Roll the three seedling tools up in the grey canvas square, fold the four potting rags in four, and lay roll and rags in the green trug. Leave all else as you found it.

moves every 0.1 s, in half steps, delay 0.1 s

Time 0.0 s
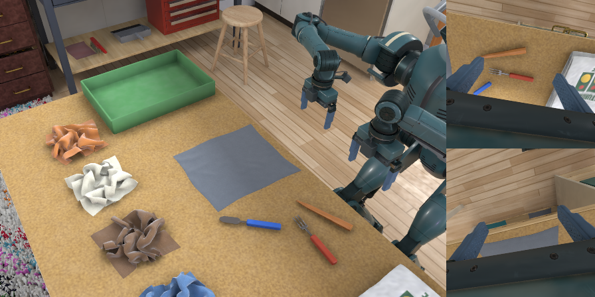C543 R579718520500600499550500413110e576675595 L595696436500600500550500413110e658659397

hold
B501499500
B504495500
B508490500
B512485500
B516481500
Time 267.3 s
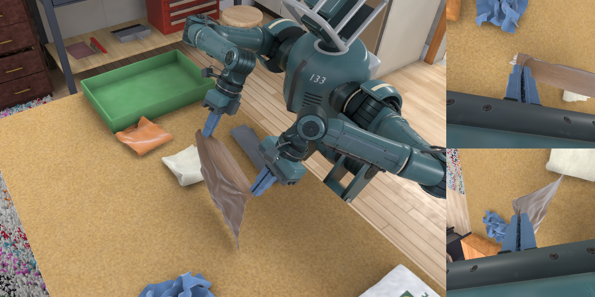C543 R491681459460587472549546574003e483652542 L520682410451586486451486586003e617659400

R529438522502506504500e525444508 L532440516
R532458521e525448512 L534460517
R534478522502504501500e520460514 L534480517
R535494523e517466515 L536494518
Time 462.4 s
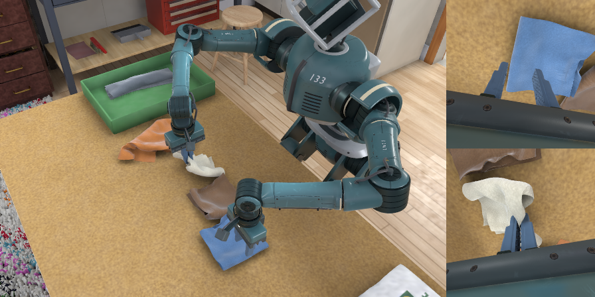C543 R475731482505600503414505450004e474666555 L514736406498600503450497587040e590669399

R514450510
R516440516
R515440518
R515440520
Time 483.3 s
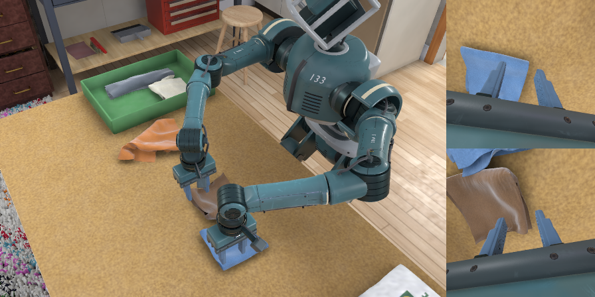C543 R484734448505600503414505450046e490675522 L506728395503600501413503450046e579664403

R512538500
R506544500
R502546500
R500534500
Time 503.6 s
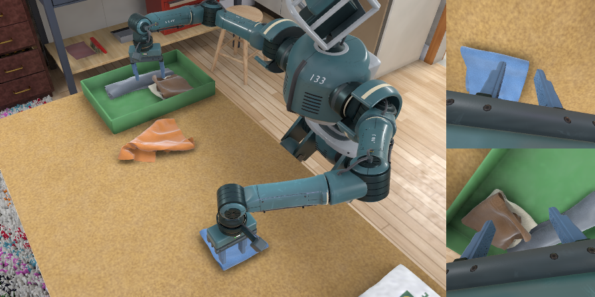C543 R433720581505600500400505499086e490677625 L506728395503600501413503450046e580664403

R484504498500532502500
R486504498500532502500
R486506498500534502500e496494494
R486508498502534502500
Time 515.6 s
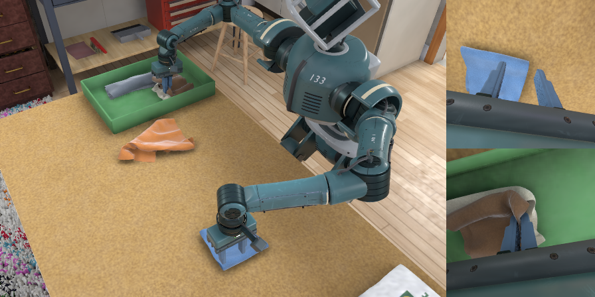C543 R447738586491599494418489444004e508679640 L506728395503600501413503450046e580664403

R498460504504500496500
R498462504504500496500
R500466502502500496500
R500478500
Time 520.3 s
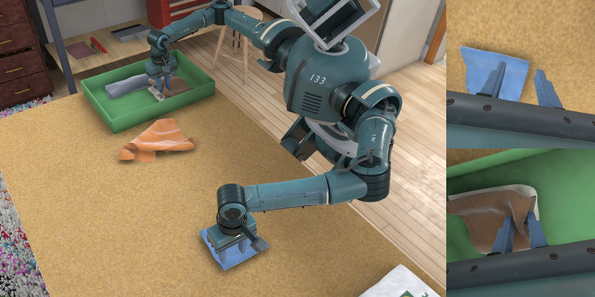C543 R445737584500600500417500444022e501680635 L506728395503600501413503450046e580664403

hold
R500500500500500500495
R500500500500500500495
R500500500500500500495
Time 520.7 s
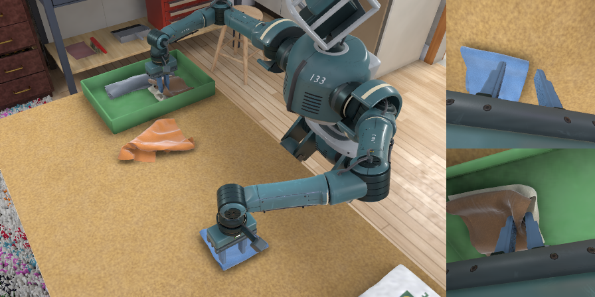C543 R445737584500600500417500444012e501680635 L506728395503600501413503450046e580664403

R500500500500500500496
hold
R500500500500500500497
hold
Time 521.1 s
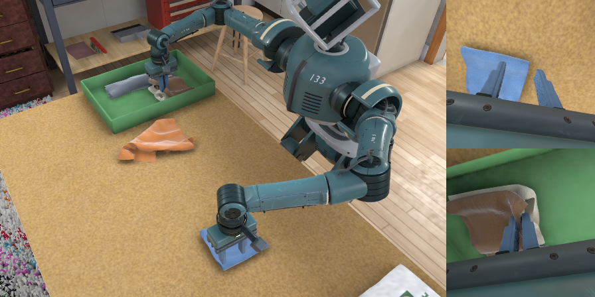C543 R445737584500600500417500444004e501680635 L506728395503600501413503450046e580664403

hold
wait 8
R500486500
R500470502
R500464502
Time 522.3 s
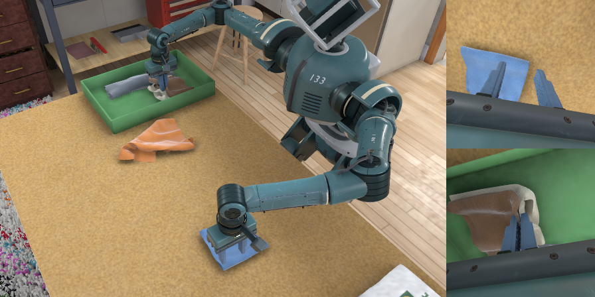C543 R445733585500600500417500444004e501680635 L506728395503600501413503450046e580664403

R500468502
R500480500
hold
hold
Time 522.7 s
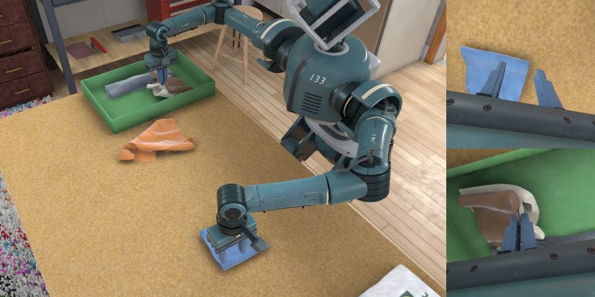C543 R445729585500600500417500444004e501679635 L506728395503600501413503450046e580664403

R500500500
hold
R498508498504500494500
R494524496510500484500
R490532494515500478500
R490530494517500476500
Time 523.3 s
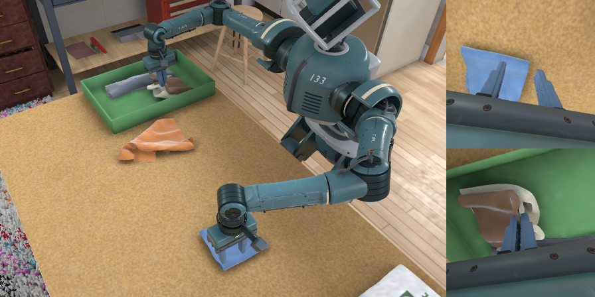C543 R444731584505600504417506444004e498680632 L506728395503600501413503450046e580664403

R492526494515500478500
R492524494513500480500e461500459
R492522496513500480500e465502457
R490516496513500482500
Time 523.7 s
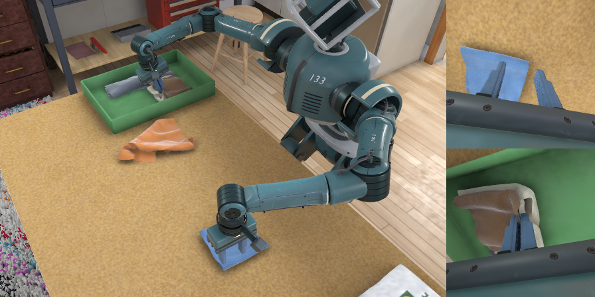C543 R442738583524596516421528446004e487682620 L506728395503600501413503450046e580664403

R494514496510500486500
R498506498
hold
hold
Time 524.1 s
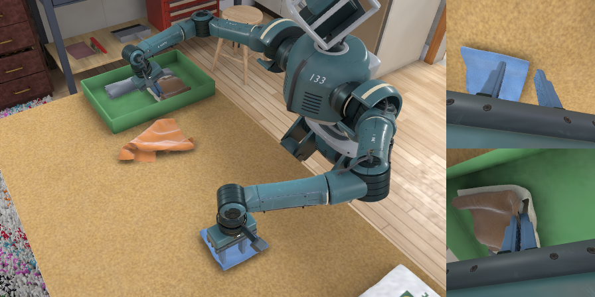C543 R441740582531593521423538448004e484683616 L506728395503600501413503450046e580664403

hold
R500500500500500500540
hold
hold
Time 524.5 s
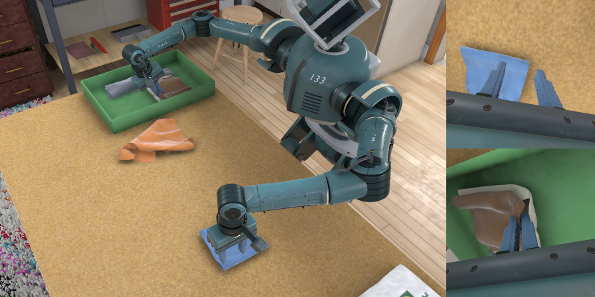C543 R441740582531593521423538448015e484683616 L506728395503600501413503450046e580664403

R498500500
hold
hold
hold
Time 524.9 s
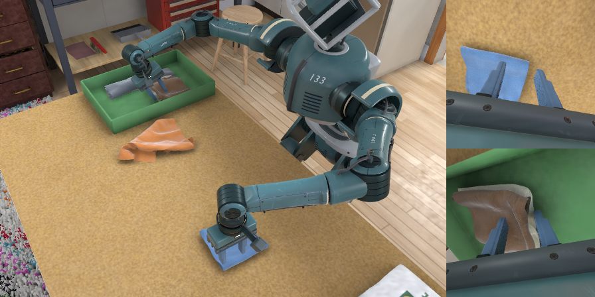C543 R441740582531593521423538448044e484683616 L506728395503600501413503450046e580664403

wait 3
R498498498
R496496496
R494494496
R492490496
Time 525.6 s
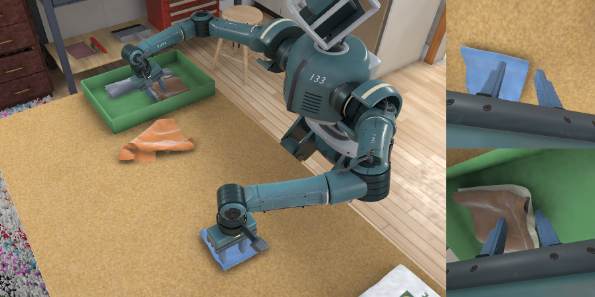C543 R440740582531593521423538448044e484683615 L506728395503600501413503450046e580664403

R492486494500500502500
R492480494496500506500
R492476494494500510500
R490472496492500512500
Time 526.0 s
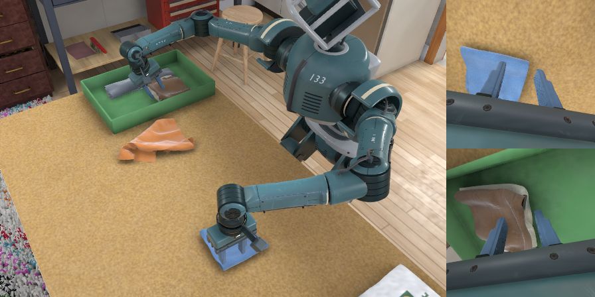C543 R439736580528594519422534447044e483682615 L506728395503600501413503450046e580664403

R492470494492502512500
R494472494494514512500
R494478492496524512500
R494480492496528512500
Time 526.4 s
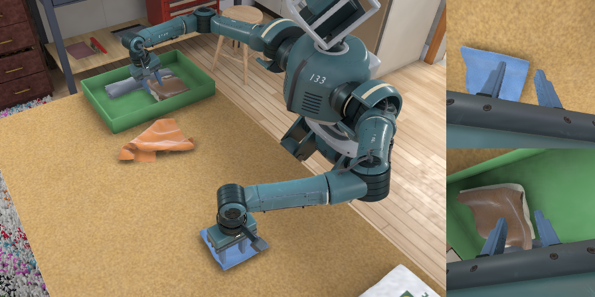C543 R437730579521597513416524451044e485680618 L506728395503600501413503450046e580664403

R496482490494528514500
R498482490494528514500
R498484490496528512500
R498488488496528512500
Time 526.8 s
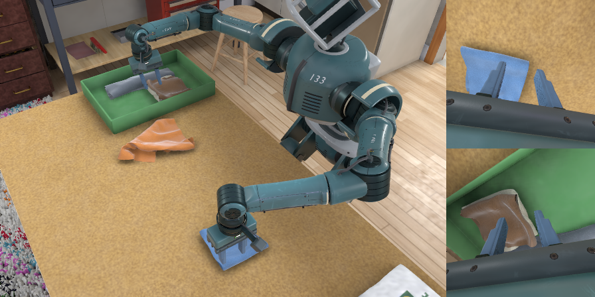C543 R436725577512599504405513472044e488679622 L506728395503600501413503450046e580664403

R500490488496524512500
hold
hold
R498500500500500500500
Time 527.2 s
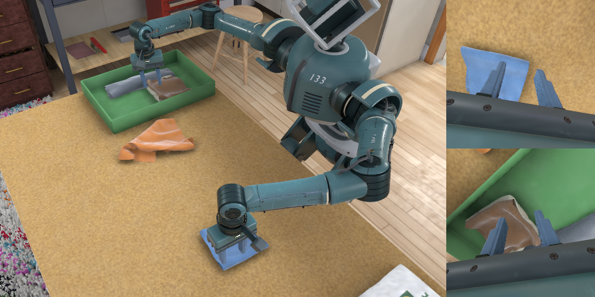C543 R436724575507600501402507483044e489679623 L506728395503600501413503450046e580664403

R500500500
hold
R502500500500504500495
R502502498498516502500
R504502496496528504495
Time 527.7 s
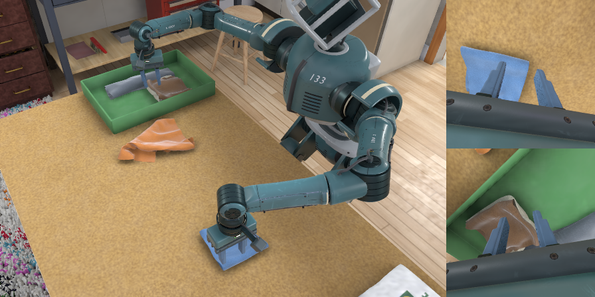C543 R436724575506600500401506488039e490679624 L506728395503600501413503450046e580664403

R506502496494534504500
R506504498494534504500
R506506498494532504500
R506506498494532504500
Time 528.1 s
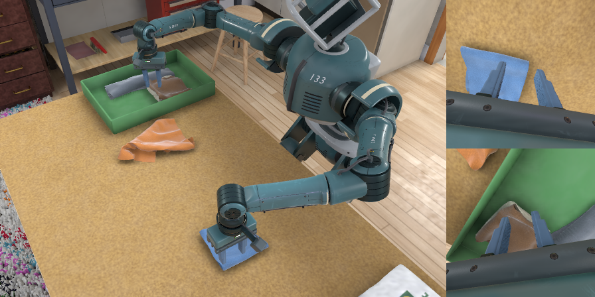C543 R438725574503600495401503513034e493679627 L506728395503600501413503450046e580664403

R506506496496532502500
R506508498496534502500
R506508498494534504500
R508508498494532504500
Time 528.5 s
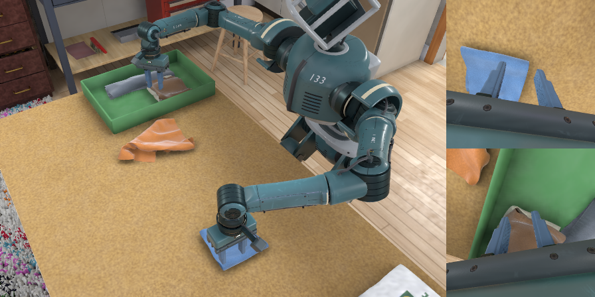C543 R439726574499600491406502534034e494679629 L506728395503600502413503450046e580664403

R506510498496532504500
R506512498496532504500
R506512500494534504500
R506512500494534504500
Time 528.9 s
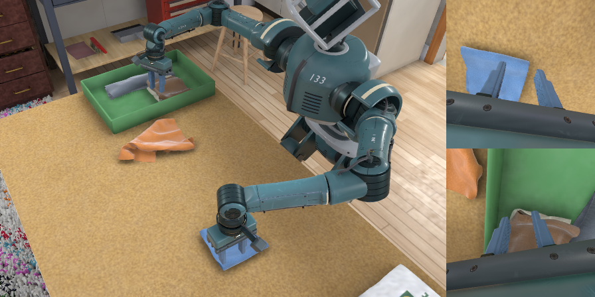C543 R440728573494599488417502556034e498680632 L506728395503600502413503450046e580664403

R508518500496534506500
R508522500498534506500
R506524502498536506500
R504526502498532506500
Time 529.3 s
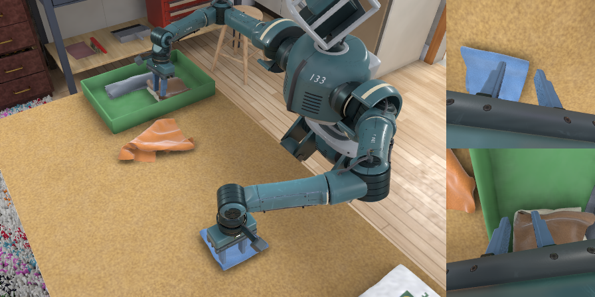C543 R442732574486598487435501576034e501680635 L506728395503600501413503450046e580664403

R502524500
R498520500500504502500
R496518498
R496514498
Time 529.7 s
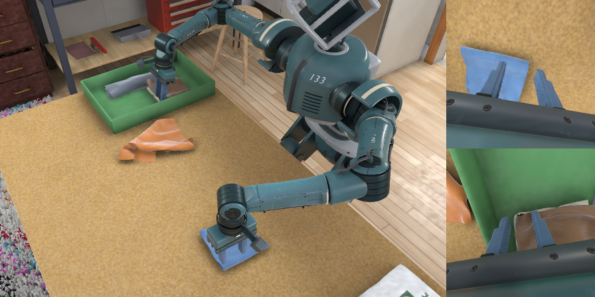C543 R442738574482598488444500583034e503680636 L506728395503600501413503450046e580664403

hold
R500502500
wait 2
R502502502500500500497
R502504504
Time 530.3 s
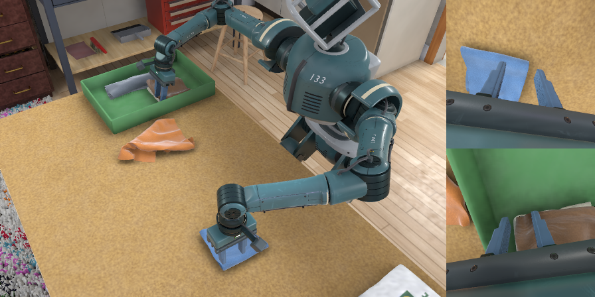C543 R442739573482598488444500583034e502680635 L506728395503600501413503450046e580664403

hold
R500502502500500500497
hold
R498500502500500498497
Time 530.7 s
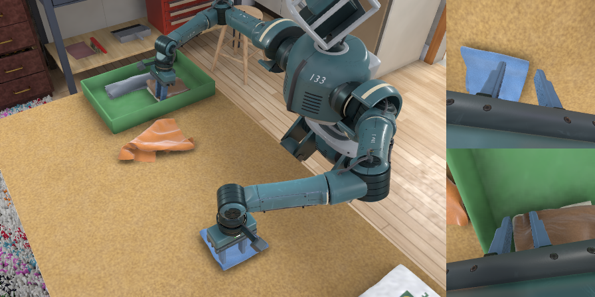C543 R442740574482598488444500583028e503680636 L506728395503600501413503450046e580664403

R498500502
R500500500500500500497
R500500502
R500500502500500500497
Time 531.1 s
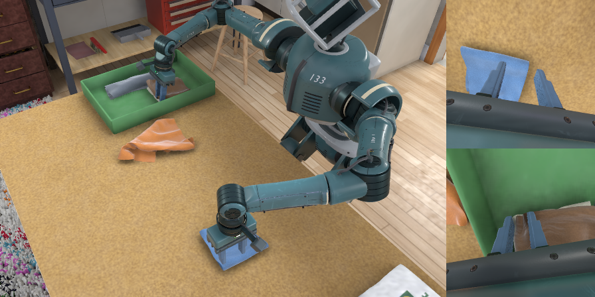C543 R442740574483598488444500583022e502680636 L506728395503600501413503450046e580664403

R498500502
R498500502500500500497
hold
R500500500500500500497
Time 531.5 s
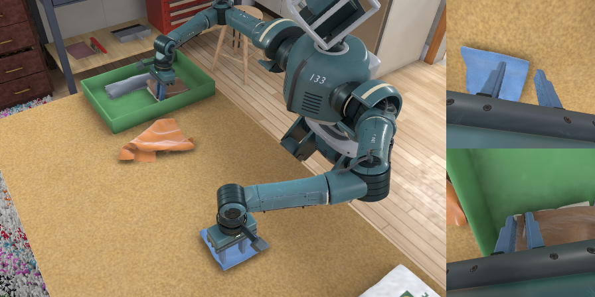C543 R441740575483598488444500583016e503680636 L506728395503600501413503450046e580664403

hold
R500500500500500500497
hold
R500500500500500500497
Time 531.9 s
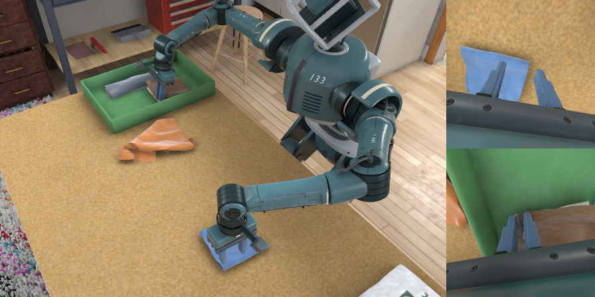C543 R441740575483598488444500583010e503680636 L506728395503600501413503450046e580664403

hold
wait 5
R500500500500500500497
hold
R498500500
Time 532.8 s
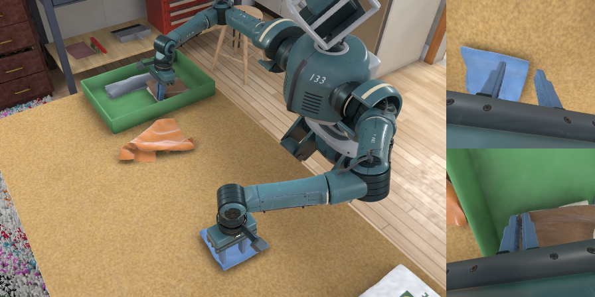C543 R441739575483598488444500583005e503680636 L506728395503600501413503450046e580664403

R498498500500500500504
R498496500
R498494500
R496490500
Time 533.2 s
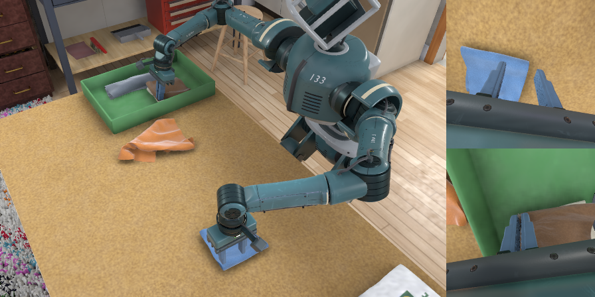C543 R441739575483598488444500583005e502680636 L506728395503600501413503450046e580664403

R494484498
R490476498
R488472498
R490480498
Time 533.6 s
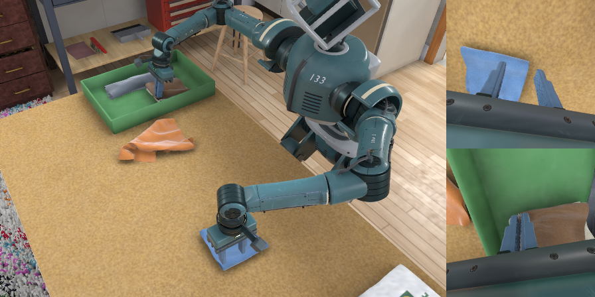C543 R439735575483598488444500583005e501680635 L506728395503600501413503450046e580664403

hold
R500500500
hold
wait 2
R486500508500510500500
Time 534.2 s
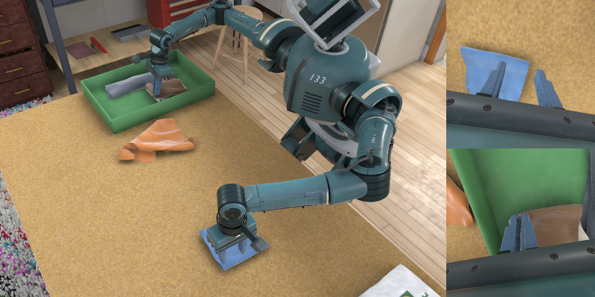C543 R439733574483598488444500583005e501680634 L506728395503600501413503450046e580664403

R470500513500522500500
R464500513500526500500
R466500513500524502500
R466500511500524502500
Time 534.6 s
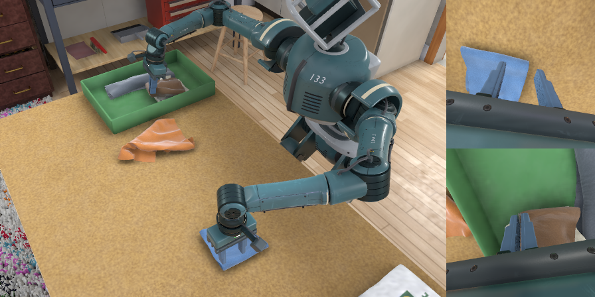C543 R433733577482598491456500590005e498680632 L506728395503600501413503450046e580664403

R466500509500526500500
R466500505500526500500e478496483
R466500505502524502500
R466498503502524502500
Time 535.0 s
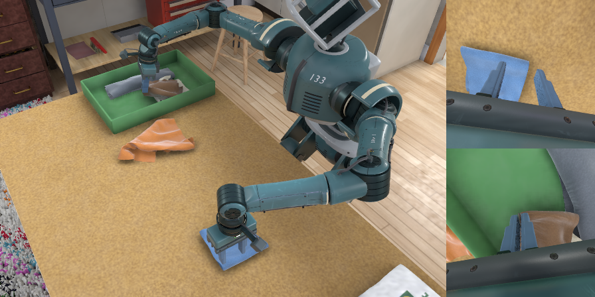C543 R425733578480598494474500597005e494680629 L506728395503600501413503450046e580664403

R468500499500526500500
R470500495500526500500
R472500493500524500500
R472500489500518500500
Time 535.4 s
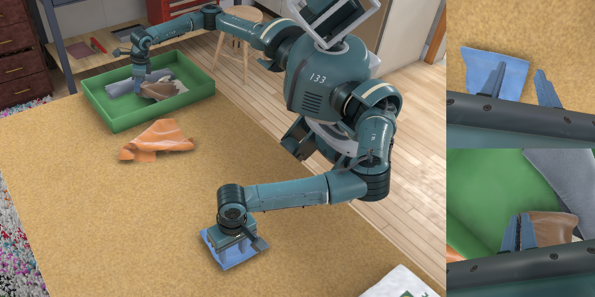C543 R418733578479598499493500600005e489681623 L506728395503600501413503450046e580664403

R470502487500514500500
R470502487500512502500
R470502485500510502500
R468504485500510500500
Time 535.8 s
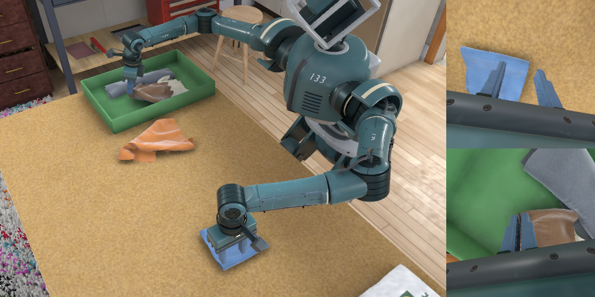C543 R413733576479598500503500600005e486682619 L506728395503600501413503450046e580664403

R468504485500512500500e475494465
R470504485500512500500
R470502485500510502500
R470504483500508502500
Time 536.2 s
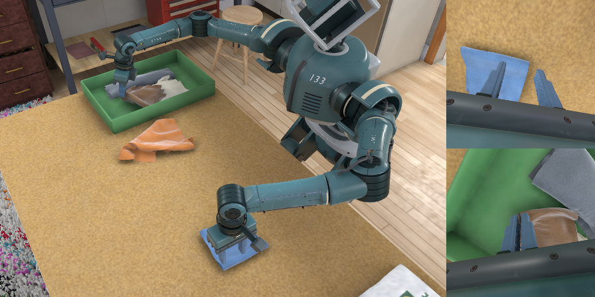C543 R406734573479598502511500599005e481681612 L506728395503600501413503450046e580665403

R472504483
R475504481500502500500
R475504481500502500500
R475506481500504500500
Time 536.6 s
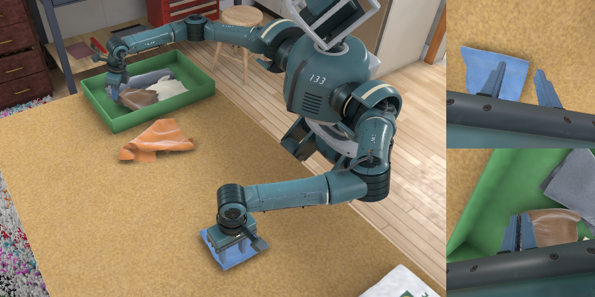C543 R399735568479598503515500599004e476682602 L506728395503600501413503450046e580664403

R475506481
R475504479
R477504481502502500500
R486502488
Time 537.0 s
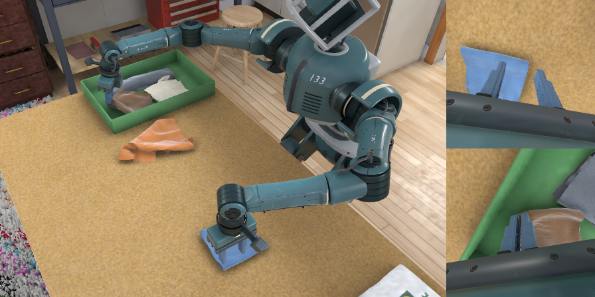C543 R394736565480598503517500599004e474682595 L506728395503600501413503450046e580664403

hold
hold
R500500500
hold
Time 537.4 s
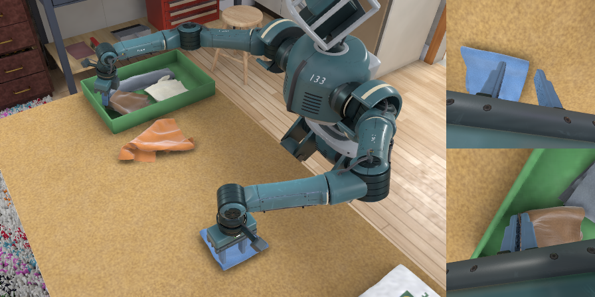C543 R393736563480598504517500598004e473682591 L506728395503600501413503450046e580664403

R502500494500494500500
R508502486502484500500
R511504482504480500500
R513504480504478500500
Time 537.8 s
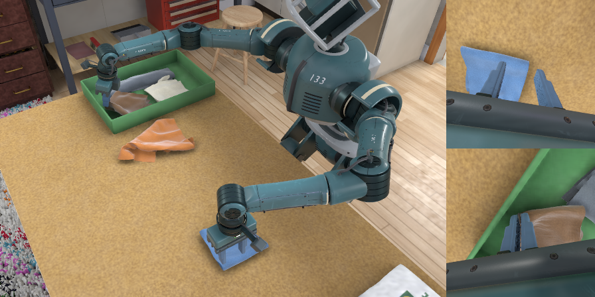C543 R394737560479598504508498600005e473682592 L506728395503600501413503450046e580664403

R513504480504476500500
R513504480504476500500
R511504480504478498500
R511504480504478498500
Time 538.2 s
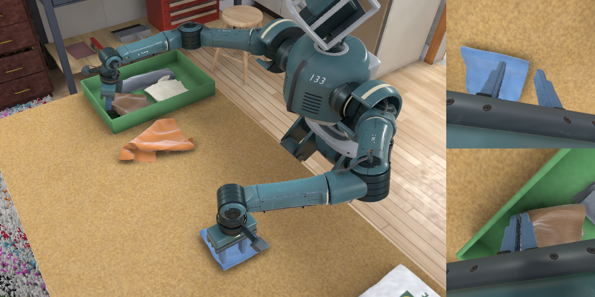C543 R397738556479598503490495599005e473683592 L506728395503600501413503450046e580664403

R513504482506478500500
R512504484506476502500
R512504484506476502500
R512504484506478502500
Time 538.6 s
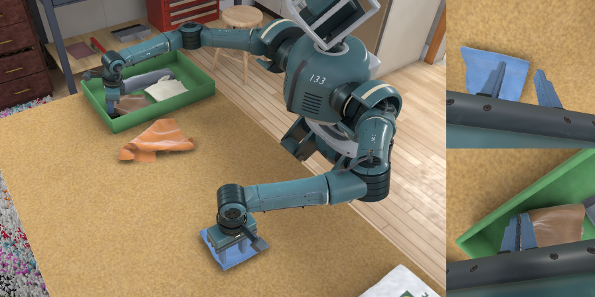C543 R399739552477597503473490596004e474683593 L506728395503600501413503450046e580664403

R512504486506478502500
R514506486506476502500
R516506488506476502500
R514506488506478502500
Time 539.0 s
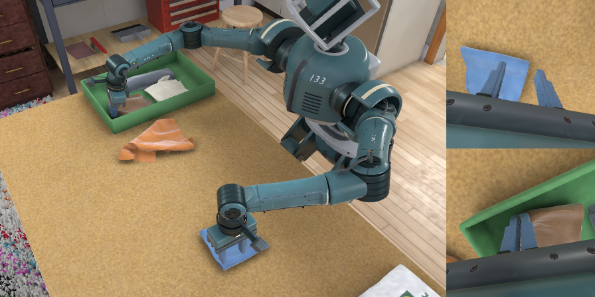C543 R402740550475597504459486590004e474683595 L506728395503600501413503450046e580664403

R510504490506484502500
hold
R502500500500498500500
hold
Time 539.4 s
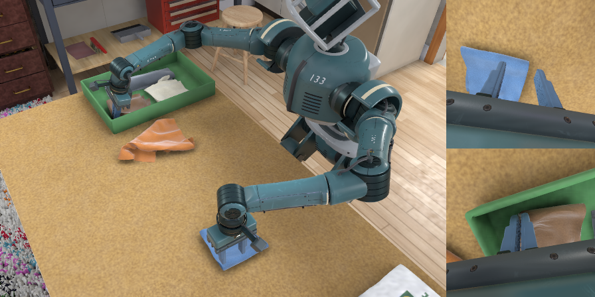C543 R404740548473596504451482585004e475683596 L506728395503600501413503450046e580664403

hold
R500500500500500500522
hold
hold
